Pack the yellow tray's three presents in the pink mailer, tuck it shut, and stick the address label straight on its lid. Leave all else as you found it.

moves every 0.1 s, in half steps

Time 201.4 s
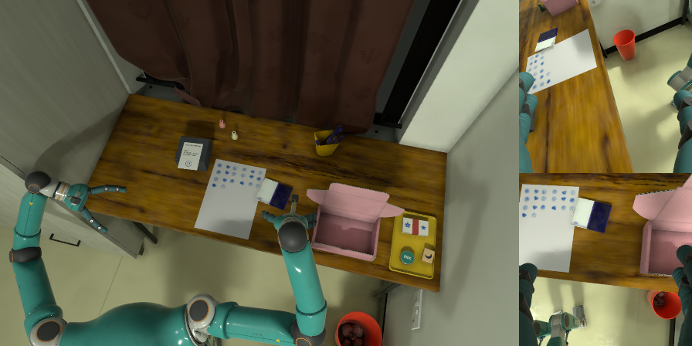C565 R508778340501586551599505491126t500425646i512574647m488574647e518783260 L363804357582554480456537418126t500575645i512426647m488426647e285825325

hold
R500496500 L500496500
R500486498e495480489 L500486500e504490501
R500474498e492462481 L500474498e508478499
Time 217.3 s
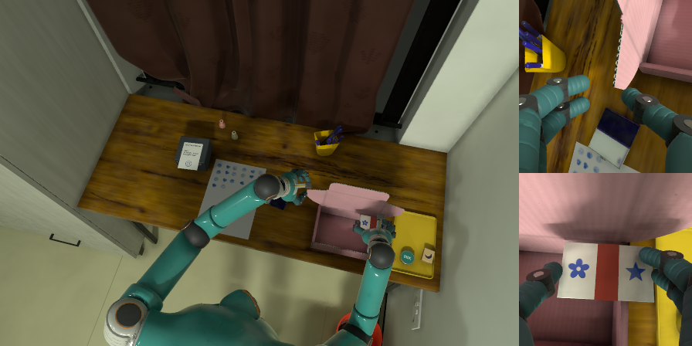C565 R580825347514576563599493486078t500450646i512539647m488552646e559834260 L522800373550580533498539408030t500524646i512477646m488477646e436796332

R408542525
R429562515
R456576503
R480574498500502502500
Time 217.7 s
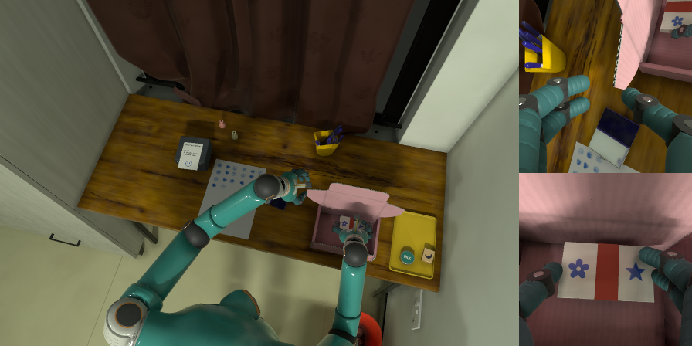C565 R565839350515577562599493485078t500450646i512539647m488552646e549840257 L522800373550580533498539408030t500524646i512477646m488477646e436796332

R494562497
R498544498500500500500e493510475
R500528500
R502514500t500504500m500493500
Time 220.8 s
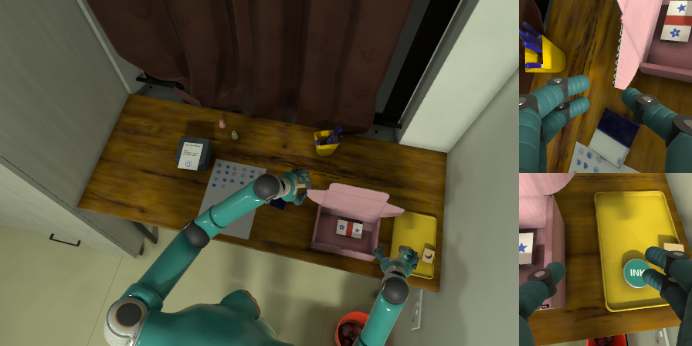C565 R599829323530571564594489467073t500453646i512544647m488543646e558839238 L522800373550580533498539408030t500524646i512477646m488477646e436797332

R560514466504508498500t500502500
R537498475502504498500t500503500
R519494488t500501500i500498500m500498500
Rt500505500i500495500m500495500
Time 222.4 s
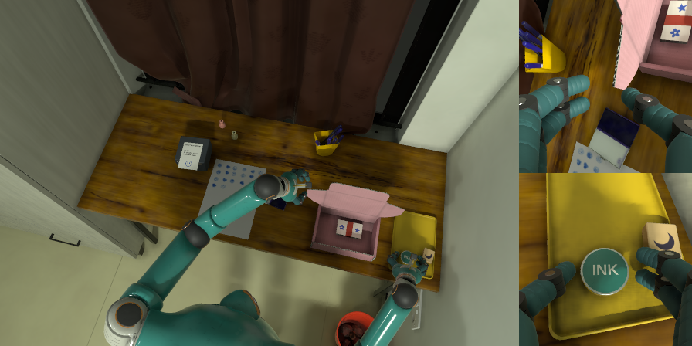C565 R612847323534570563592488463057t500463646i512536647m488536647e553842234 L522800373550580533498539408030t500524646i512477646m488477646e436797332

Rt500501500i500499500m500499500
hold
Rt500504500i500496500m500496500
Rt500505500i500495500m500490500
Rt500505500i500495500m500495500
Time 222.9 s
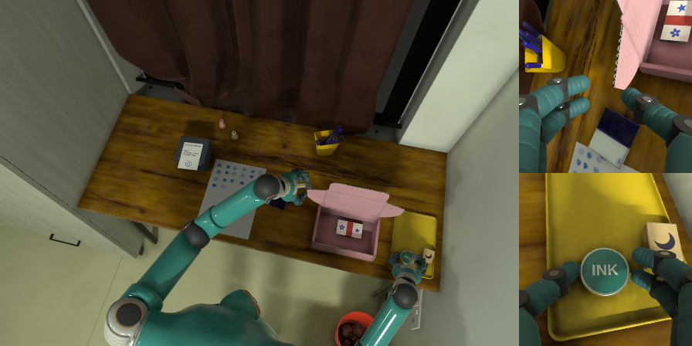C565 R612847323534570563592488463047t500468646i512532647m488530647e553842234 L522800373550580533498539408030t500524646i512477646m488477646e436797332

Rt500505500i500495500m500495500
Rt500501500i500495500m500499500
Rt500502499i500498499m500497499
Rt500506499i500496499m500494499
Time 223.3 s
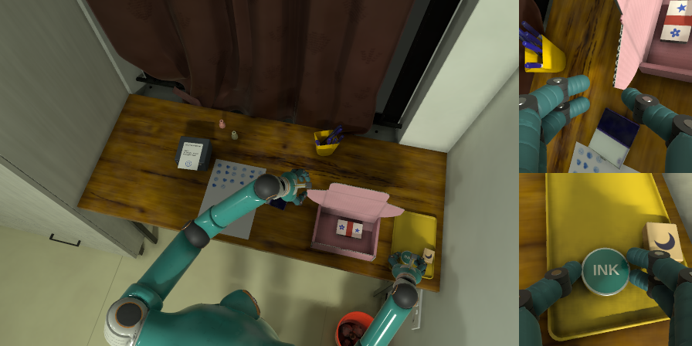C565 R612847323534570563592488463042t500469645i512527646m488529647e553842234 L522800373550580533498539408030t500524646i512477646m488477646e436797332

Rt500511497i500494498m500491498
Rm500491498
Rt500511498i500494499m500488498
Rt500510498
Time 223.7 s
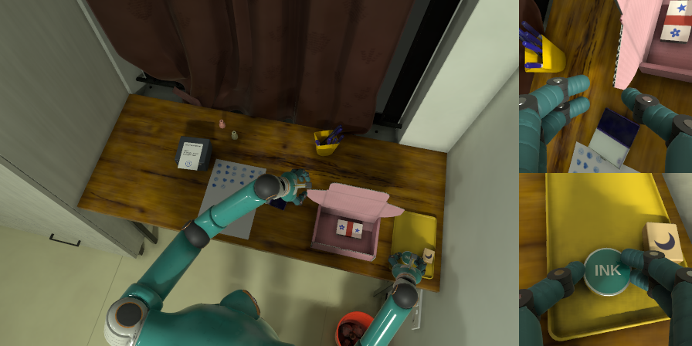C565 R612847323534570563592488463036t500472645i512521645m488530647e553842234 L522800373550580533498539408030t500524645i512477646m488477646e436797332

Rm500486497
Rm500485497
R500498500m500486497
R500488500
R496470502500498500500t500508498i500501500m500487497
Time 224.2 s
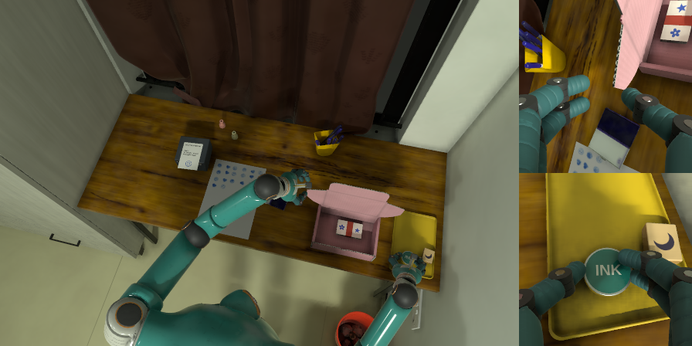C565 R612846323534570563592488463035t500473645i512520645m488530647e553842234 L522800373550580533498539408030t500524646i512477646m488477646e436797332

R483446510500494500500
R464430521500492500500t500507498
R442432533500490500500e520486532
R425442543500490500500
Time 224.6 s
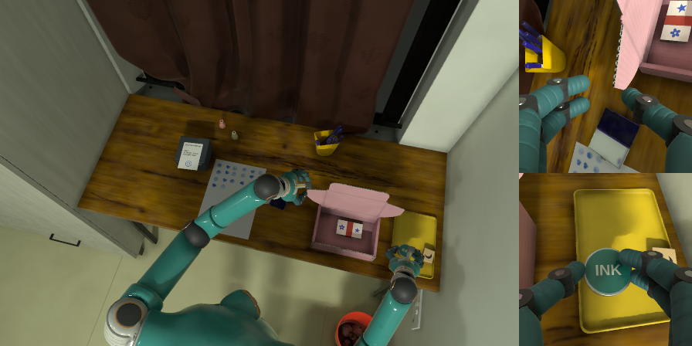C565 R604834327531569565594488468036t500472645i512520645m488530647e558840239 L522800373550580533498539408030t500524646i512477646m488477646e436796332

R415454545500488500500
R407468546500488500500
R405484546500488500500
R403498546500486502500
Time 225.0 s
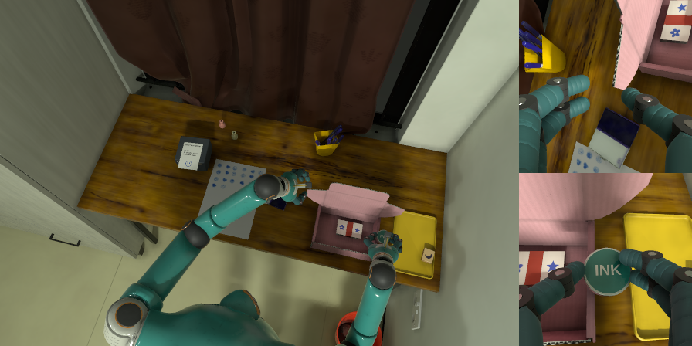C565 R585826337526569567596487476036t500472645i512520645m488530647e556839248 L522800373550580533498539408030t500524645i512477646m488477646e436796332

R405516546500486502500
R413534545500488500500
R432550537500490500500
R455562526500490500500e473516481
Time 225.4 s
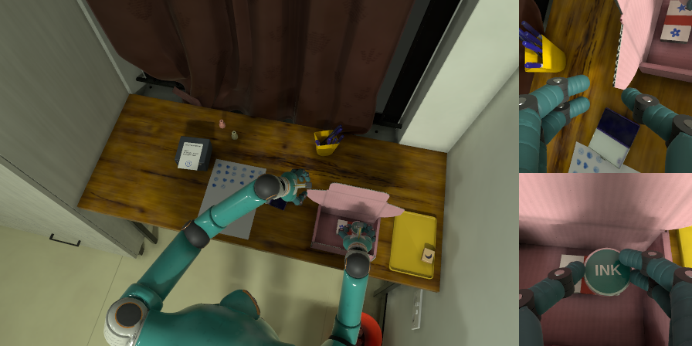C565 R567832347519569569598488485036t500472645i512520645m488530647e547843252 L522800373550580533498539408030t500524646i512477646m488477646e436796332

R475560513e482514472
R492548503500496500500
R498532500
R500520498t500505499m500490498
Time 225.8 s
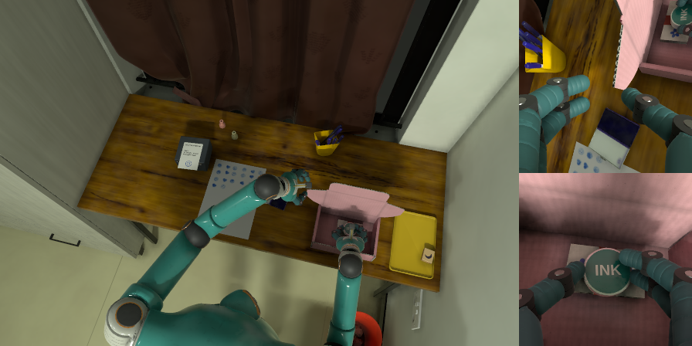C565 R564843348517570570599488488036t500472645i512520645m488530647e544845247 L522800373550580533498539408030t500524645i512477646m488477646e436796332

R500510498t500502500m500497500
R502504500t500499500i500501500m500501500
Rt500498500i500502500m500502500
Rt500497500i500504500m500503500
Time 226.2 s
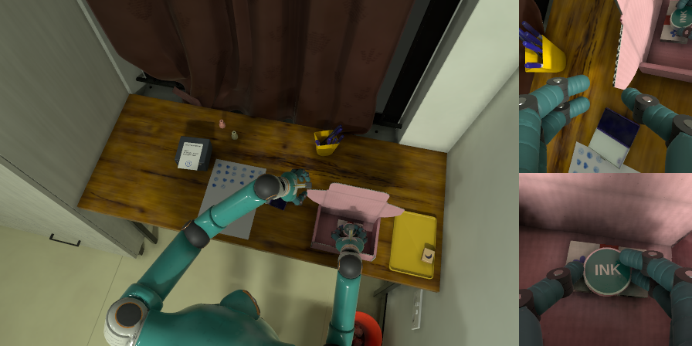C565 R564844348517570570599488488039t500470645i512521645m488532647e544845246 L522800373550580533498539408030t500524645i512477646m488477646e436797332

Rt500496500i500505500m500504500
Rt500492500i500513501m500507500
Rm500504500
Ri500510501
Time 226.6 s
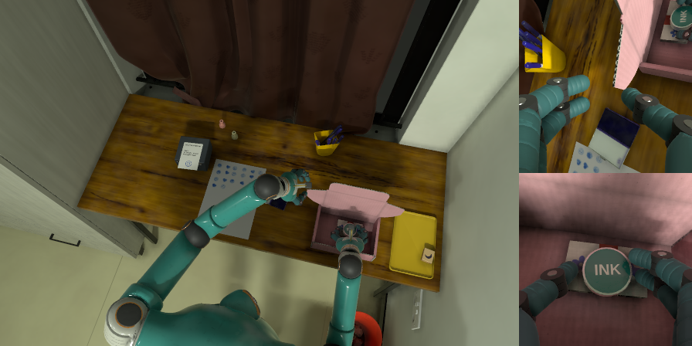C565 R564844348517570570599488488054t500464645i512531646m488537647e544845246 L522800373550580533498539408030t500524646i512477646m488477646e436797332

Ri500505501
hold
hold
R498484500500510502500i500501500
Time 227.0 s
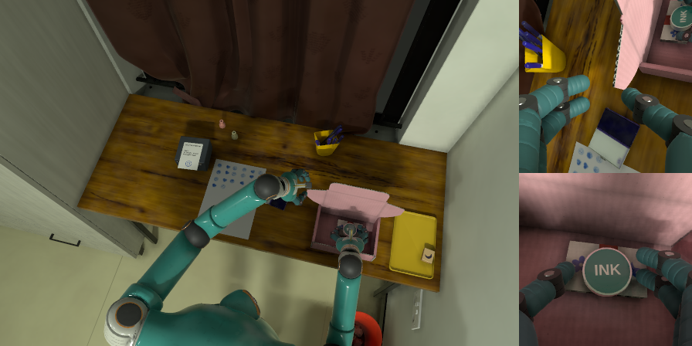C565 R564844348517570570598488488058t500462645i512536647m488537647e544845246 L522800373550580533498539408030t500524645i512477646m488477646e436797332

R498468500500522502500
R502452498498534502500
R509442495498546502500t500499500i500501500m500501499
R526440485498552502500i500501500
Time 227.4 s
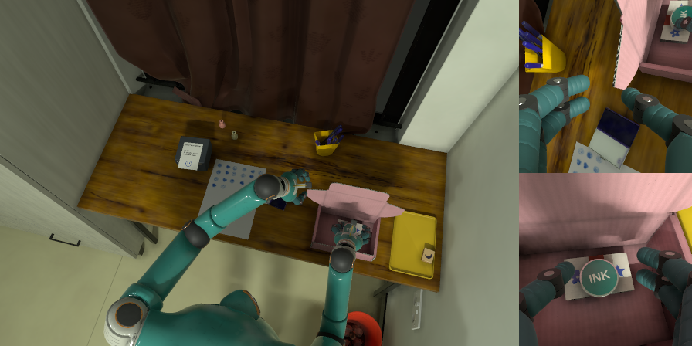C565 R566833347535570562591490461059t500462645i512537647m488538647e540844256 L522800373550580533498539408030t500524646i512477646m488477646e436796332

R545446474498554502500t500498500i500502500
R565458468498554502500m500501500e512480545
R574468467499554504500m500501500e521478538
R579478468497552504500t500499500i500501500
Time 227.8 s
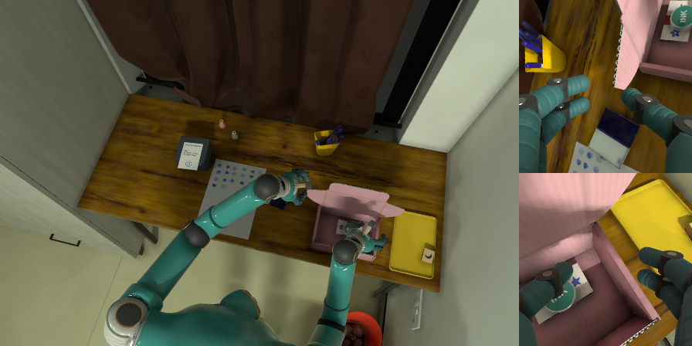C565 R580825340554572543569492428062t500460645i512539647m488538646e541840266 L522800373550580533498539408030t500524646i512477646m488477646e436796332

R577486470496552502500t500499500i500501500m500501500
R575492475498554502500m500501500
R576494477498554502500t500499500i500501500m500502500e493478543
R578500478498554502500i500501500e478478553
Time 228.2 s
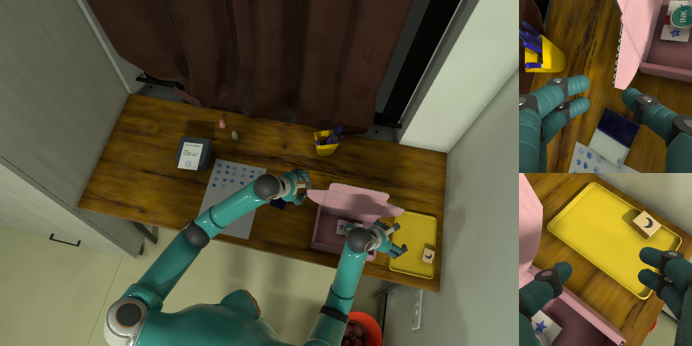C565 R597823333564575518536492407063t500459645i512539646m488540646e543835274 L522800373550580533498539408030t500524646i512477646m488477646e436796332

R578510482498552502500t500499500i500502500e477474555
R581522484498552502500i500501500e477470557
R583526488498552500500e483460559
R575526489498552500500e506454552
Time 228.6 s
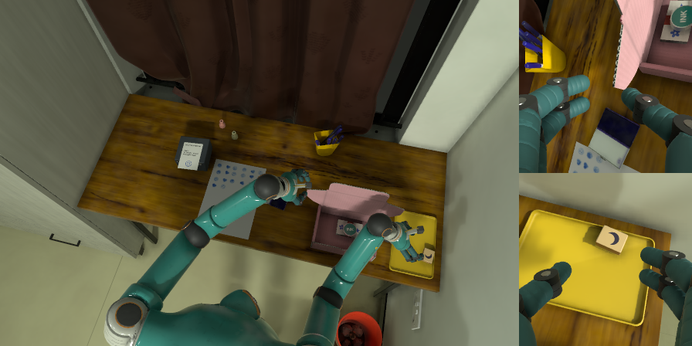C565 R614828330564576491498490400065t500459645i512540646m488540646e539829287 L522800373550580533498539408030t500524645i512477646m488477646e436797332

R567518490498550502500
R555508489498540502500
R539498491500528500500
R519496494500514500500
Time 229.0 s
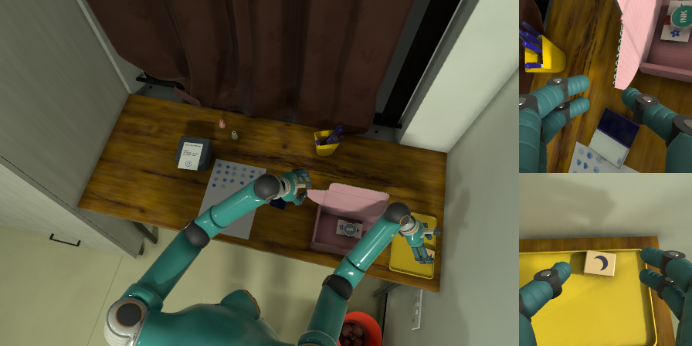C565 R624829327558577474472489405065t500459645i512540646m488540646e545819293 L522800373550580533498539408030t500524645i512477646m488477646e436796332

hold
R502500500
hold
R502502500
R504514500
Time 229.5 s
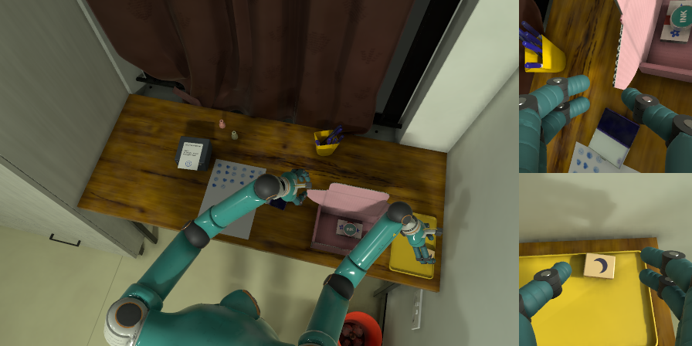C565 R625829327558577473471489405065t500459645i512540646m488540646e546818294 L522800373550580533498539408030t500524645i512477646m488477646e436796332

R508532499
R516554500t500504500i500497500m500497500
R520566500500502500500t500502500i500498500m500498500
R518560498t500504500i500497500m500497500
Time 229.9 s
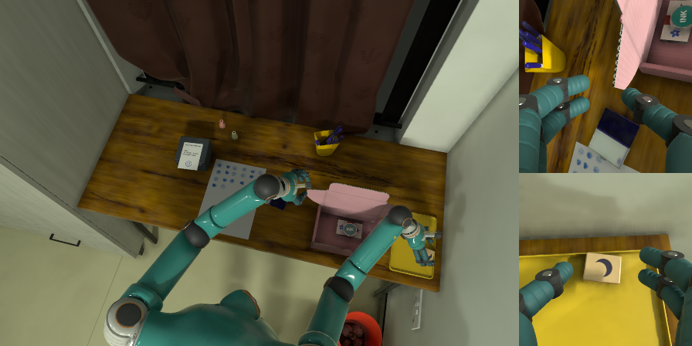C565 R628839327558577473471489405061t500461645i512539646m488539646e546820292 L522800373550580533498539408030t500524645i512477646m488477646e436796332

R514546496t500503500i500497500m500497500
R510530497i500498500m500498500
R506516497t500506499i500495500m500495500
R502508498t500502500i500499500m500499500
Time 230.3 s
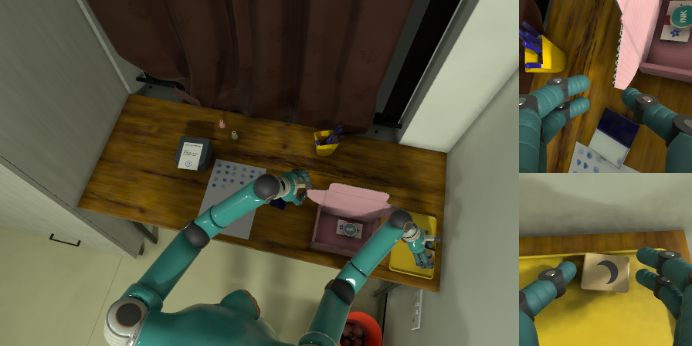C565 R630846326558577473470489405055t500464645i512536647m488536646e547822290 L522800373550580533498539408030t500524645i512477646m488477646e436796332

Rt500506500i500495500m500495500
Rt500498500i500499500m500499500
Rt500503500i500496500m500496500
Rt500505500i500495500m500495500
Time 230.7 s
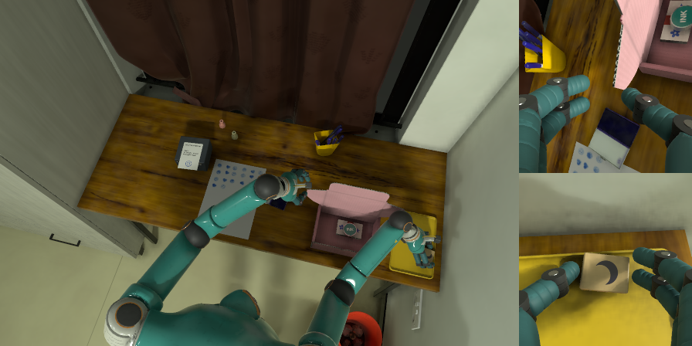C565 R630847326558577473470489405048t500467645i512533647m488533646e547822290 L522800373550580533498539408030t500524645i512477646m488477646e436796332

Rt500504500
Rt500505500i500495500m500495500
Rt500501500i500499500m500499500
Rt500505499i500497499m500497499
Rt500509498i500495499m500493499
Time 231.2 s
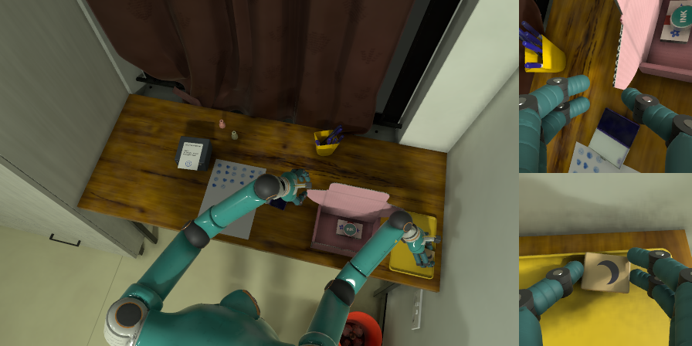C565 R630847326558577473470489405041t500471645i512528646m488530647e547822290 L522800373550580533498539408030t500524646i512477646m488477646e436796332

Rt500511497i500493498m500491498
hold
Rt500510498i500495499m500488498
Rt500509498
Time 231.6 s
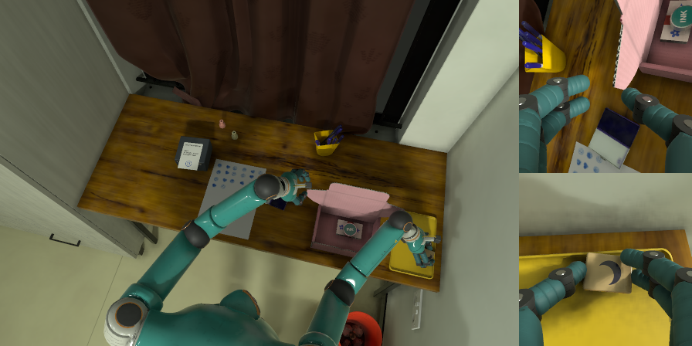C565 R630847326558577473470489405035t500474645i512521645m488531647e547822290 L522800373550580533498539408030t500524645i512477646m488477646e436796332

Rm500487497
Rt500508498m500488498
R500498500500498500500t500507499i500501501
R500488500500494500500
R496474500500490500500
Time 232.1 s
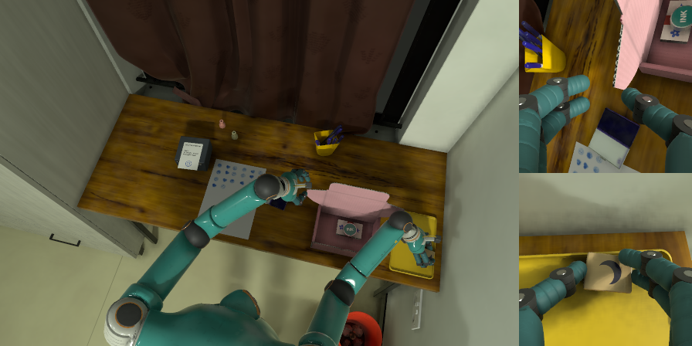C565 R630846326559577474472489405035t500474645i512520645m488531647e547822290 L522800373550580533498539408030t500524646i512477646m488477646e436796332

R486454502500480500500t500507498
R472440503500470500500
R447438509500468500500
R423446515500468500500e461526491
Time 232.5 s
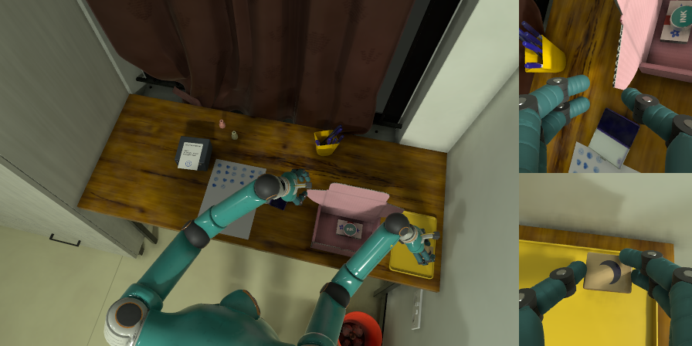C565 R624835327562577486491489401035t500474645i512521646m488531647e542825288 L522800373550580533498539408030t500524646i512477646m488477646e436796332

R410456519500468498500e456526489
R404466522498468500500e439520499
R402476526498466500500e420512508
R403484530500464500500e406508509
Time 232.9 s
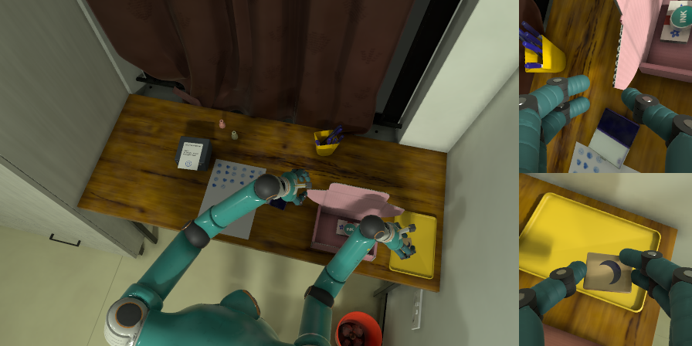C565 R604827332564577502516489402035t500474645i512521646m488531647e529830288 L522800373550580533498539408030t500524645i512477646m488477646e436796332

R405490530500466500500e415508500
R405496530498466500500
R405500534498466500500
R404504538500468500500
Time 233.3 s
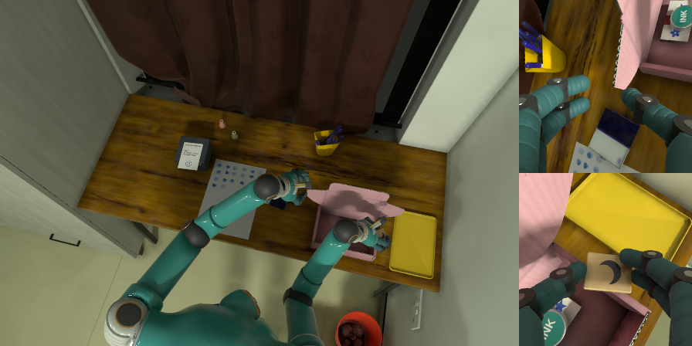C565 R583825339562577518541489410035t500474645i512521646m488531647e513832286 L522800373550580533498539408030t500524645i512477646m488477646e436796332

R406512540500470500500e461512477
R414520541500470500500e473516473
R441536529500468502500
R468546516500466502500
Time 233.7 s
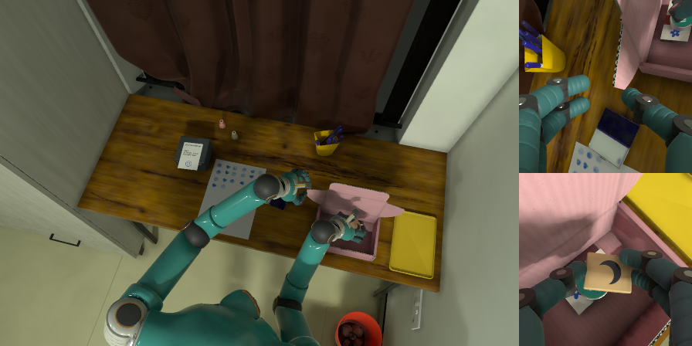C565 R566830348556576532561489421035t500474645i512521646m488531647e506835281 L522800373550580533498539408030t500524646i512477646m488477646e436797332

R487546506500472500500
R496542500500478500500
R500530500500486502500e511516474
R502518500500494502500t500505499m500491498e518512482
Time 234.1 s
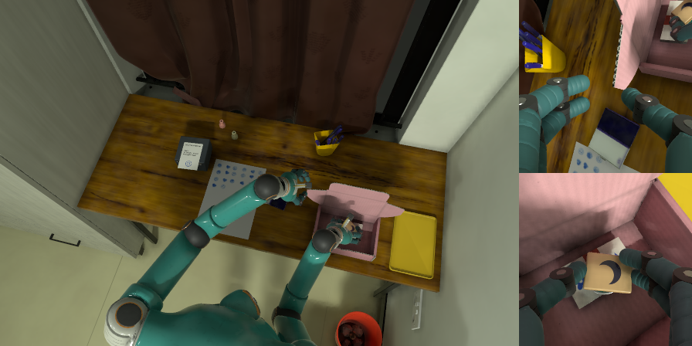C565 R564838348550577541573489432035t500474645i512521646m488531647e506840273 L522800373550580533498539408030t500524645i512477646m488477646e436797332

R502510500500498500500t500502500m500497500e513506490
Rt500499500i500501500m500501500
Rt500498500i500502500m500502500
Rt500497500i500504500m500503500
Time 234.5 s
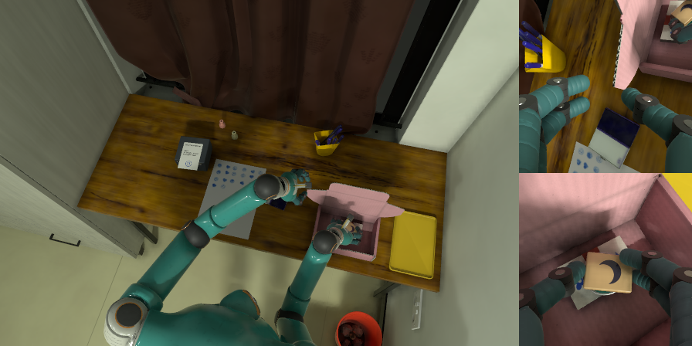C565 R564840348549577542574489433038t500472646i512521646m488533647e508840272 L522800373550580533498539408030t500524646i512477646m488477646e436796332

R500500500t500496500i500505500m500504500 L500500500
Rt500492500i500512501m500507500
Ri500511501m500503500
Ri500509501m500500499
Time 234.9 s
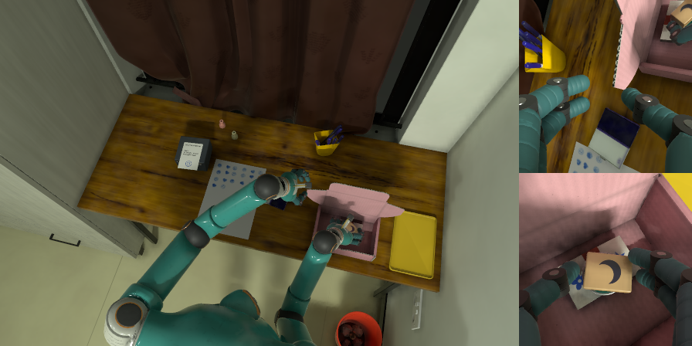C565 R564840348549577542574489433052t500465646i512531646m488538647e507840272 L522800373550580533498539408030t500524646i512477646m488477646e436796332

hold
hold
hold
R500484500500492498500i500501500
R504466498500486498500t500501500i500499500
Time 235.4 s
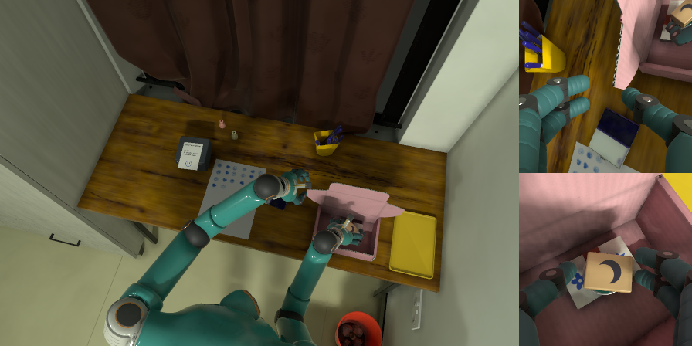C565 R564838349549576543575489435055t500464646i512535647m488536646e508840272 L522800373550580533498539408030t500524646i512477646m488477646e436797332

R521444491500482498500t500504499i500497499m500497500
R540430483498478496500t500504500i500497500
R568434478498482496500i500496500m500495500
R588450475500484498500t500502500i500498500m500498500
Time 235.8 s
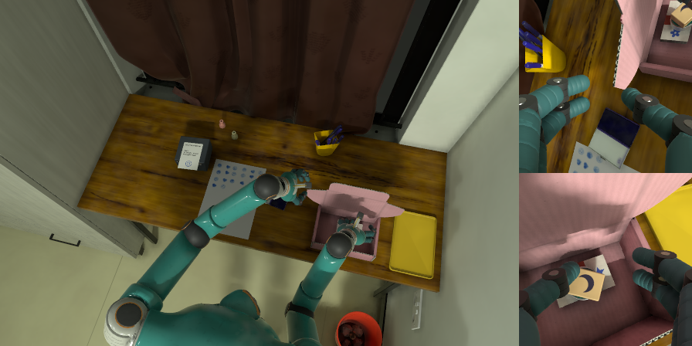C565 R570827346544576548583486445050t500467645i512533646m488534646e518838278 L522800373550580533498539408030t500524645i512477646m488477646e436796332

R588458481500472496500t500506499i500495500m500496500e592484513
R579460490499458494500t500501500i500500501m500499500
R566464496499452492500t500503500i500497500m500497500
R556468499497450492500i500497500m500497500
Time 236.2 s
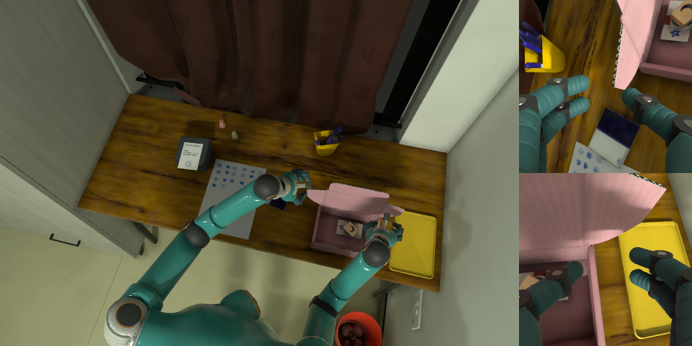C565 R589817343532575558594482471043t500470645i512530647m488531646e537834280 L522800373550580533498539408030t500524645i512477646m488477646e436797332

R551468502497448490500i500497499m500499500
R547468502499448490500t500505499i500495499m500496499
R543472505499450492500t500501500i500499500m500499500
R539470509499450492500t500503500i500497500m500497500e577458490
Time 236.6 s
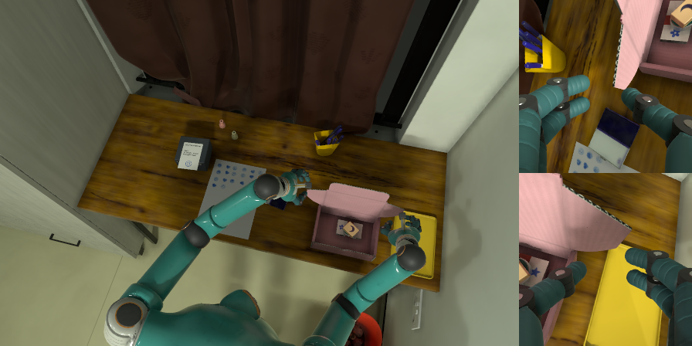C565 R598810344513574566597475509036t500474645i512526646m488528646e554826280 L522800373550580533498539408030t500524645i512477646m488477646e436797332

R536470514499448492500t500501501e588452477
R528474519499448492500t500501500i500499500m500499500e585448471
R511482525499450492500t500505499i500496500m500496500e569452471
R493492527499450492500t500501500i500500501m500500501e557456475
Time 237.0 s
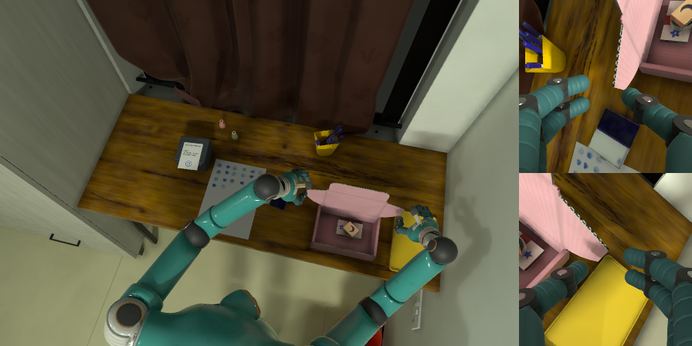C565 R604805348492575566584470545033t500475645i512524646m488526646e571815275 L522800373550580533498539408030t500524646i512477646m488477646e436796332

R494496521499450492500t500504500i500498500m500498500e552454478
R503494512499450492500t500499501i500500501m500498500e552444480
R511488505499450492500i500499500m500498500e550434482
R514488502499452492500e543430489
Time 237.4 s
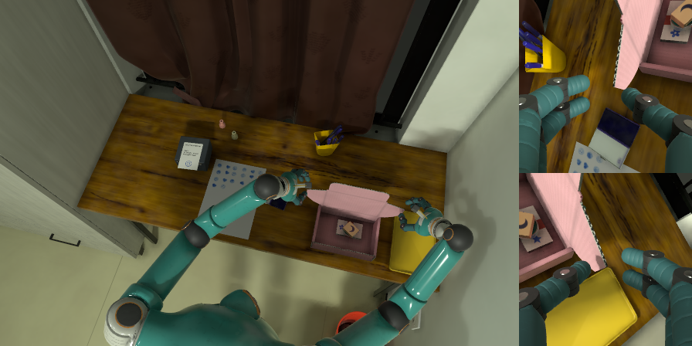C565 R603804351473577558560467573030t500477646i512523647m488524646e582803271 L522800373550580533498539408030t500524645i512477646m488477646e436796332

R514490502499462494500t500499500e532438494
R510490501500474496500e520452498
R506494499500486498500e510474499
hold
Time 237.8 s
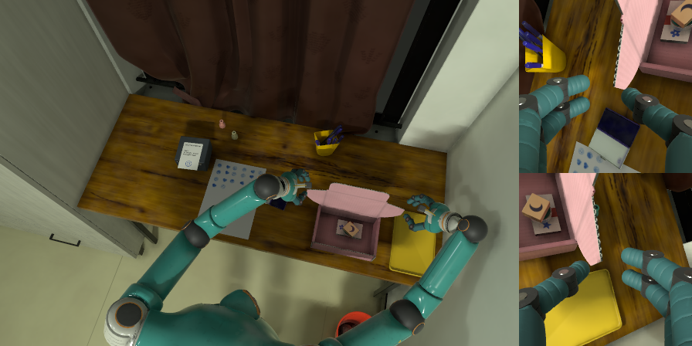C565 R605802351464578550542465584030t500476646i512523647m488523647e587793270 L522800373550580533498539408030t500524646i512477646m488477646e436796332

hold
hold
R494514503t500501500i500499500m500499500e503508490 L506514499t500499500
R486528504t500503500i500498500m500497500e504514479 L514530498
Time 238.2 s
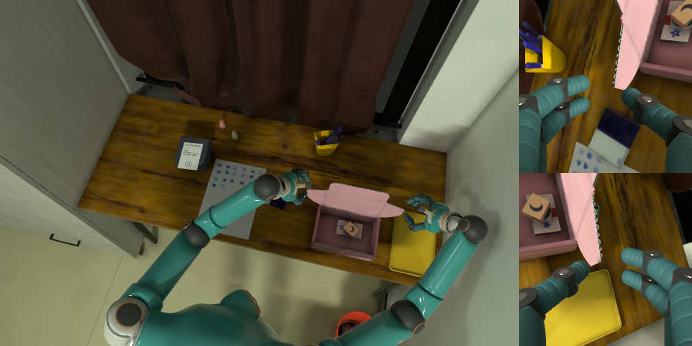C565 R605803351464578550542465584030t500476646i512523647m488523647e587793269 L522801373550580533498539408029t500524645i512477646m488477646e436797332

R480538504t500504499i500496499m500497499e500524480 L522544497t500496499i500503500m500503500
R479538507t500503500i500496500m500497500 L524544497t500497500
R479540507500500500500t500504499i500496499m500497499 L520546498t500495499i500503499m500503499
R482530504t500510497i500493498m500492498 L518534498t500489496i500508497m500508497
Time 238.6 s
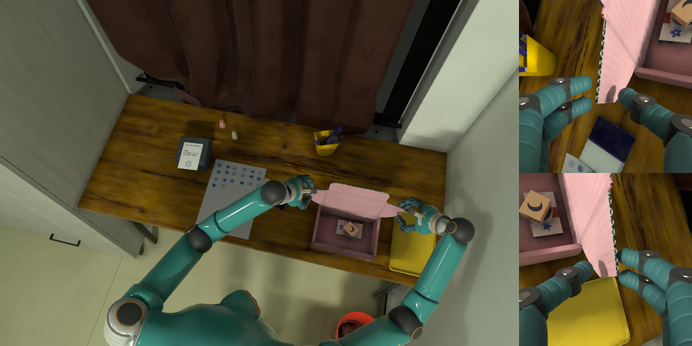C565 R600811352464578550542465584022t500480645i512519646m488520646e587799266 L527811372550580533498539408023t500520645i512480646m488480646e438801330

R486522502t500501500i500499500m500499500 L514526496t500499500i500501500m500501500
R490516503t500506498i500495499m500495499 L510520497t500493498i500506499m500506499
R494510503t500510496i500491497m500492497 Lt500504503i500499502m500499502
Rt500512496i500490497m500491497 L502504500t500497500i500502500m500502500
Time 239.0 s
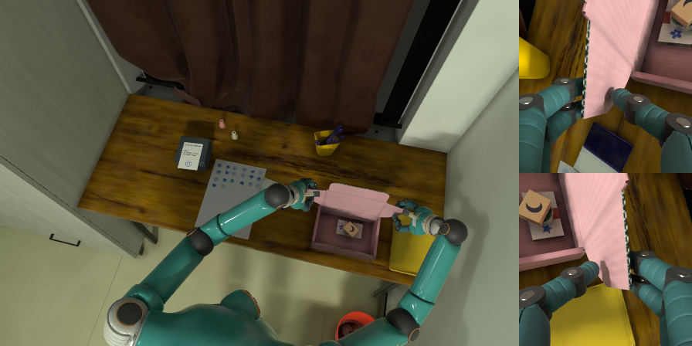C565 R598815353464578551542465584009t500488643i512513645m488514645e586802266 L529815371550580533498539408013t500514644i512484645m488484645e438802328

Rt500494503i500504502m500503502 Lt500491497i500507498m500507498
Rt500491504i500506503 Lt500498501i500503501m500503501
Rt500501501i500498500m500500501 Lt500499502i500502501m500502501
Rt500516493i500487495m500488496 Lt500501503i500501502m500501502
